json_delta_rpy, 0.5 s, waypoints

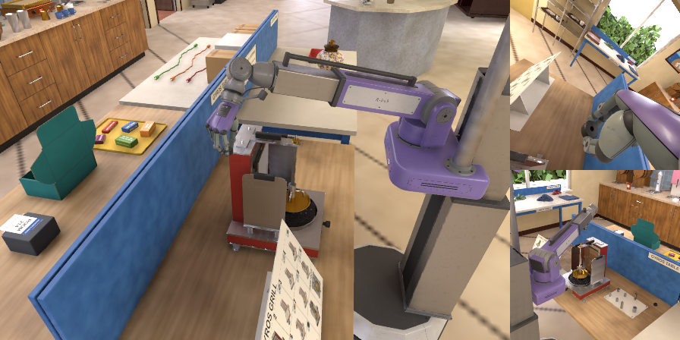R 659 339 457, 0 0 -100, 26 97 0, 23, tips 14 25 122, 24 63 123, 6 63 123, -8 29 64, -17 31 56. Base. Camera 383 1181 1021, 18 -79 -59, -98 -22 -1

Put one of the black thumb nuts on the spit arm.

{"arm": {"position": {"x": -0.4, "y": -0.6, "z": 0.5}, "grip": 0.08, "thumb": {"thumb_x": 2.8, "thumb_y": 16.2, "thumb_z": -5.0}, "index": {"index_x": -1.4, "index_y": -9.1, "index_z": -1.9}, "middle": {"middle_x": -0.2, "middle_y": -5.6, "middle_z": -2.0}, "ring": {"ring_x": -0.5, "ring_y": 0.3, "ring_z": -1.3}, "little": {"little_x": 0.5, "little_y": 0.0, "little_z": 1.2}}, "base": {"forward": -10.8, "left": -102.1, "turn_left": 0.2}}
